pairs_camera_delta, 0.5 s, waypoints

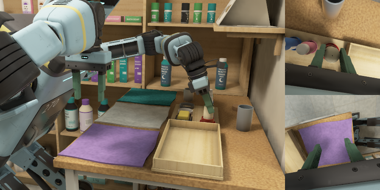R -144 2 769, -3 96 27, -97 -9 21, 57. L 244 47 1017, 38 91 16, -22 26 -94, 34. Base. Camera 397, 2 -96 -27

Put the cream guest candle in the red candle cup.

L: position x=+0 y=+11 z=+4 grip=-3
